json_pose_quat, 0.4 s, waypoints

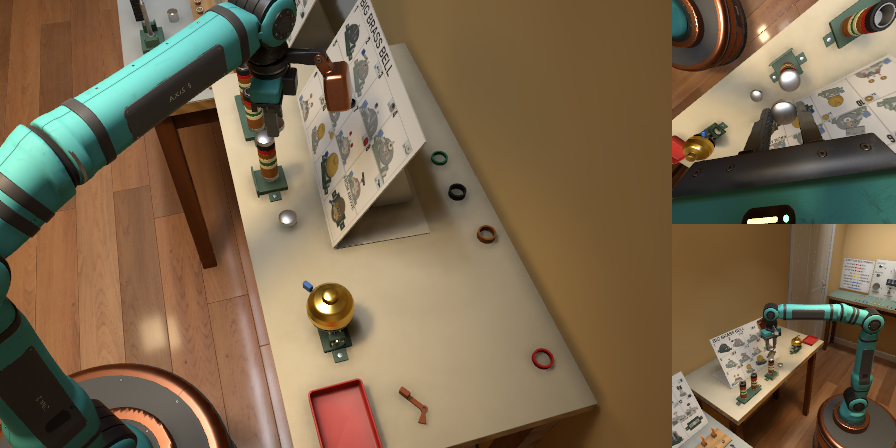R 618 168 190, 0 0 -100, 64 77 0, 34. Camera 266 -535 959, 33 48 -81, 82 -57 0
{"arm": {"position": [0.618, 0.168, 0.190], "rotation": [0.001, 0.339, 0.941, -0.002], "gripper": 0.034}}

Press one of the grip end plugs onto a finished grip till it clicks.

{"arm": {"position": [0.664, 0.340, 0.187], "rotation": [-0.002, 0.249, 0.968, -0.001], "gripper": 0.000}}
